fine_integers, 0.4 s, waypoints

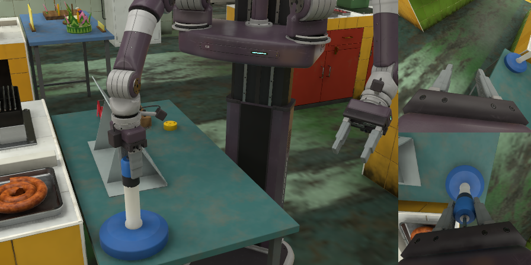R 563 -118 215, -2 1 -100, 47 88 0, 43. L 420 381 308, 74 -20 -64, -26 -97 1, 56. Base. Camera 1382 435 766, -83 -37 -42, -41 91 1
56331,-11786,21527,-7510,-30244,-90,4307,42039,38132,30819,27237,-3492,12633,5568,0,0,0

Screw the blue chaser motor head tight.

56746,-11883,21541,-20291,-23784,-42,3289,42160,38087,30780,27208,-3462,12657,5568,68,5,6
